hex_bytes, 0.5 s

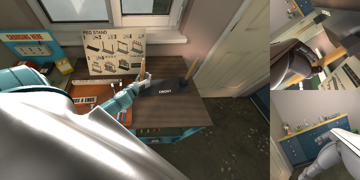R 500 503 -233, 45 34 83, 89 -25 -38, 96, tips 15 -12 123, 21 106 124, 4 106 125. L 43 467 429, -4 19 98, -100 4 -5, 12, tips 15 -34 123, 20 -60 125, 5 -62 124. Base. Head 38 55. Camera 603, 0 82 57, 100 0 0

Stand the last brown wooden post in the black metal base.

8008008008008008000008008008008008008008008008008748058158197E4806FF680D7F9800800800800800800800800800800800800
